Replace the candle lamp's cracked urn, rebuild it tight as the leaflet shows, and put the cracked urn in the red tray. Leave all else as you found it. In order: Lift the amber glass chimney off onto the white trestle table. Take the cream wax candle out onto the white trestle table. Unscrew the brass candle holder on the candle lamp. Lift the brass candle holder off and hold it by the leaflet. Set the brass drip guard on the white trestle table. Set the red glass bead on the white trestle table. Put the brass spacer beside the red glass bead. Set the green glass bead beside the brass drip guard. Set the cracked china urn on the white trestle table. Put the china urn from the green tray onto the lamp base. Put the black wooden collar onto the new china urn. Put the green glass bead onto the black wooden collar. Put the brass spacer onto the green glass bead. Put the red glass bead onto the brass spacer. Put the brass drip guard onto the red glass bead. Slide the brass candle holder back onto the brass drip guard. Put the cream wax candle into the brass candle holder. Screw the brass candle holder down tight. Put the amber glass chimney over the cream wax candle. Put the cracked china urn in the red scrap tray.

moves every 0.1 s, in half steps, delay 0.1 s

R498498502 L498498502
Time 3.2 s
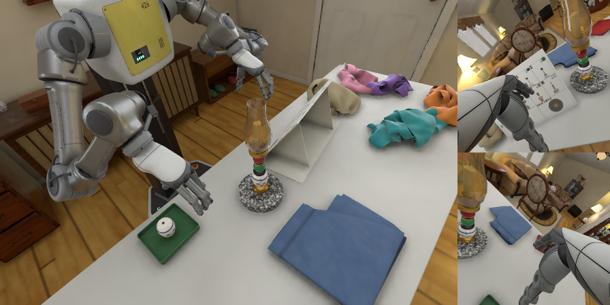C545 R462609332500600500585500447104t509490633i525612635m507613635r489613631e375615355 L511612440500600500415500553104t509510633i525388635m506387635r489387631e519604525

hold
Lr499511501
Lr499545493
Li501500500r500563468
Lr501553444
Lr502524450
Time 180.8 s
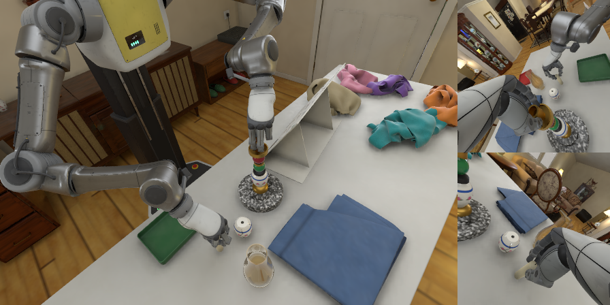C545 R474654324500600500590500456014t516533634i526562635m506564635r489547561e364595349 L509612373501600501527499596022t515468634i525431635m507430635r489456565e533544482

Rt498508498 L502496502500580502500t501487496r500499497
Rt498508498i499496498 L500496500500582502500t500487496i499506498r500499497e472528450
Rt498508498 L500496500500588502500t500487496
Rt498508498 L500496502500598502500t500487496r500499499
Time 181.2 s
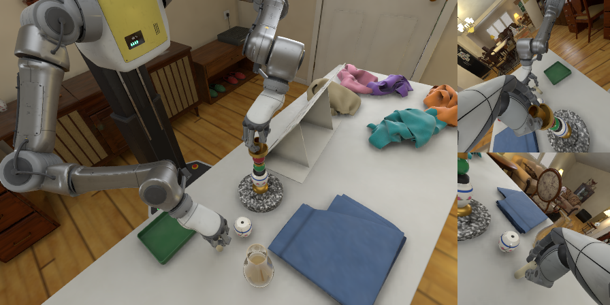C545 R474654325500600500590500456014t516533634i526562635m506564635r489547561e364595349 L510612373501600500578499562022t516468634i526430635m507430635r489455561e528545472

Rt498508498 L498496502502590502500t500492498i499504499m500504498
Rt498508498 L496496502502562502500t500499500i500501500m500501500r500500501
Rt498508498 L496496502502530500500t500501500m500500499
Rt498508498 L496496504500500498500t500501500i500499500m500499500
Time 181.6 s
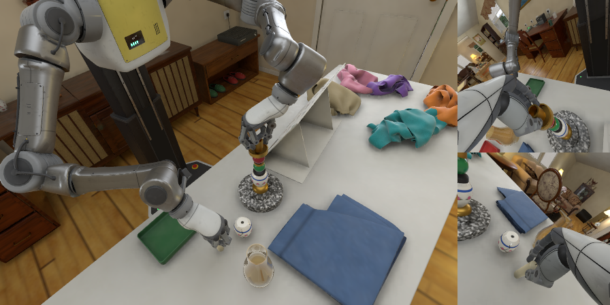C545 R474654324500600500590500456014t516533634i526562635m506564635r489547561e364595349 L510612373500600500598500519024t515470634i526429635m507429635r489454561e519547458

Rt498508498 L498496504500468498500m500499500e522498528
Rt498508498 L500498504500432500500t500500499i500498500
Rt498508498 L500498504500410500500t500503500i500496500m500496500e552492578
Rt498508498 L500498506500408500500t499504500i500496500m500496500
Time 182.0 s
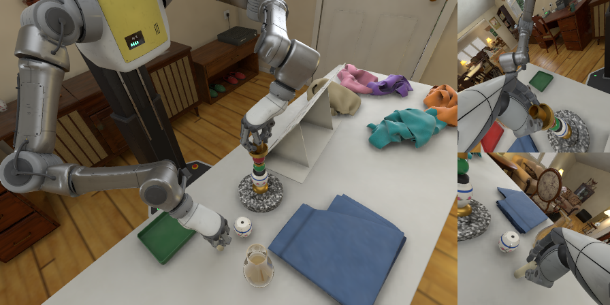C545 R474654324500600500590500456014t516533634i526562635m506564635r489547561e364595349 L510612372501600501585499552026t515471634i526428635m507429635r489454562e525546466

Rt498508498 L498496506498412500500m500496500r500501502
Rt498508498 L496498504496414500500r500501505e523498546
Rt497508498i499496499 L494498504496418502500r500501506e507558541
Rt497508498 L496498504496414502500r500501506e494590532
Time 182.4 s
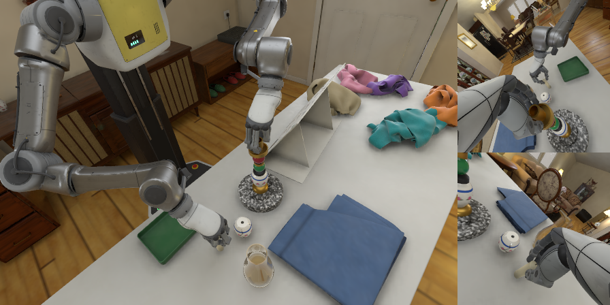C545 R474654324500600500590500456014t516533634i526562635m506564635r489547561e364595349 L509612373501600502535498594034t514474634i526424635m507424635r489456565e533542479

Rt497508498 L500500502498404500500r500501505
Rt497508498 L500498502498398498500
Rt497508498 L498498500498396496500
Rt497508498 L498498500498396496500
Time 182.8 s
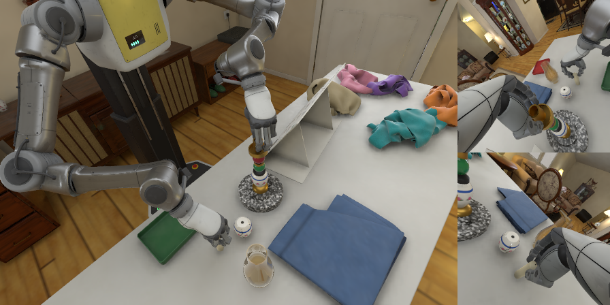C545 R474654325500600500590500456014t516533634i526562635m506564635r489547561e364595349 L510611373499600501464499593034t514475634i526424635m507424635r489457571e530559483

Rt497508498 L498498500500396498500e449530430
Rt497508498 L498500502500412498500t500498500i500503500m500503500e455510433
Rt497508498 L500498504502442496500t501496500i500505500m500505500
Rt497508498 L500498504502468496500i500505500m500505500
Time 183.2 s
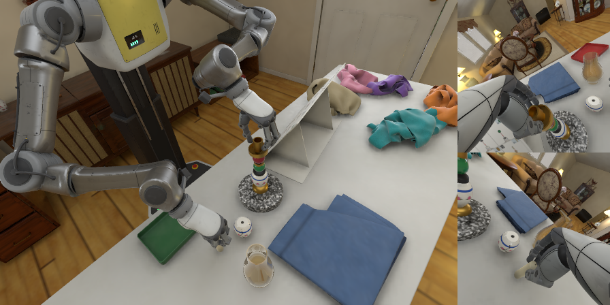C545 R474654324500600500590500456014t516533634i526562635m506564635r489547561e364595349 L509612372499600499413499549032t515474634i526426635m507425635r489457571e520567471

Rt497508498 Lt501496500i500505500m500505500
Rt497508498 Li500503500
Rt497508498 Lt499500500i500501500m500501500
Rt497508498 L500498504t500494499i499503499m500503499r500500499
Rt497508498 L500498504500504500500t501489497i499505498m500505497r500500497
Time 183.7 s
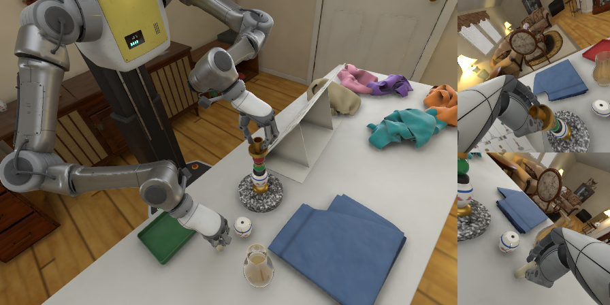C545 R474654325500600500590500456014t516533634i526562635m506564635r489547561e364595349 L509612373500600500409500541025t515471634i526430636m507430636r489457571e517567467

Rt497508498 L500498504500516500500t501486496i499506498m500506497
Rt497508498 L500498504500538500500t501487496r500500497
Rt497508498 L500496504500568500500t501487497i499507498m500507498r500500497e543474547
Rt497508498 L500496504498592500500t501487497r500500497
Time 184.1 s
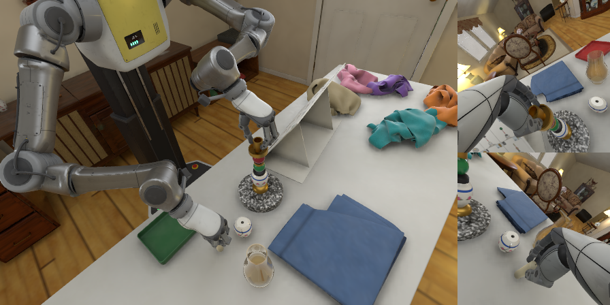C545 R474654324500600500590500456014t516533634i526562635m506564635r489547561e364595349 L509612373500600501416500554022t515469634i526431635m507431635r489457568e520567470

Rt497508498 L500496504498600502500t501487497r500500497
Rt497508498 L500498504500602502500t501487497r500499497e541448547
Rt497508498 L500498504500600502500t501487497r500499497
Rt497508498 L500498504498598502500t501487497r500499497
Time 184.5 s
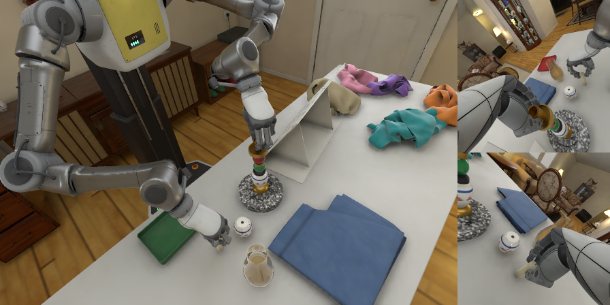C545 R474654325500600500590500456014t516533634i526562635m506564635r489547561e364595349 L509612373501600501472499596022t515469634i526431635m507431635r489456564e530558482

Rt497508498 L500498504498590504500t501487497r500499498
Rt497508498 L502498504500584502500t501487497
Rt497508498 L502498502500582502500t501487497r500498499
Rt497508498 L500496502500584502500t500487497
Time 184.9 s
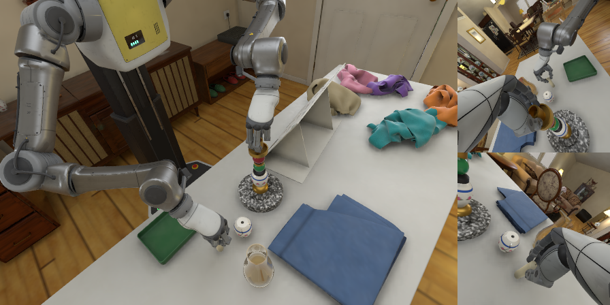C545 R474654324500600500590500456014t516533634i526562635m506564635r489547561e364595349 L509612373501600501540499592022t515469634i526431635m507431635r489455561e533543480

Rt497508498 L500496502500590502500t500487497
Rt497508498 L500498502502596502500t500488497m499506498
Rt497508498 L498498504502580502500t500495499i499504499m500503499
Rt497508498 L496496504500552502500t500501500i500501500m501500500
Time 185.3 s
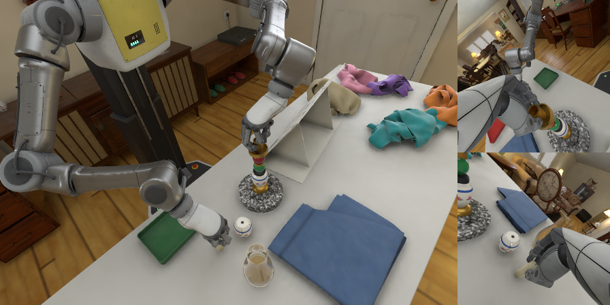C545 R474654325500600500590500456014t516533634i526562635m506564635r489547561e364595349 L510612373501600500588500547022t515468634i526430635m507431635r489453560e525546467

Rt497508498 L498496504500520500500t500501500i500499500m500499500
Rt497508498 L498496506502492498500t500501500m500499500
Rt497508498 L500496506502454498500i500499500m500499500
Rt497508498 L502498504500418498500t500501500i500499500m500498500e551488576
